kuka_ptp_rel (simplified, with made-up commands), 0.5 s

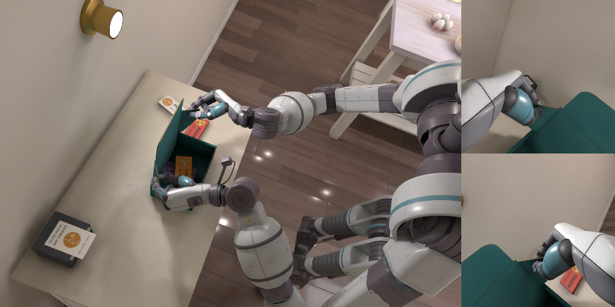R joints 42 28 -51 121 -18 -86 134, 697 -47 193, 75 44 -49, 51 -86 0, 0, tips 21 49 151, 25 67 154, 8 56 80. L joints 22 31 -20 127 -13 -74 118, 683 229 197, 78 -38 -50, -43 -90 0, 0, tips 21 -50 151, 25 -68 154, 9 -55 80. Torso joints 542. Base. Camera 504 646 1112, 2 -55 -84, -92 -34 20

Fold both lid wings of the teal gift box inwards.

R: PTP_REL {A1 -0.95, A2 -1.99, A3 -2.98, A4 0.89, A5 -3.47, A6 -0.89, A7 0.75}
R: SET_index({index_x 0.0, index_y -1.3, index_z 0.3})
R: SET_middle({middle_x 0.0, middle_y 0.2, middle_z -1.0})
L: PTP_REL {A1 -1.66, A2 -1.77, A3 -2.87, A4 2.05, A5 -3.85, A6 -0.39, A7 1.07}
L: GRIP(0.3)
L: SET_thumb({thumb_x 0.5, thumb_y 1.4, thumb_z 1.3})
L: SET_index({index_x 0.6, index_y 0.9, index_z 0.2})
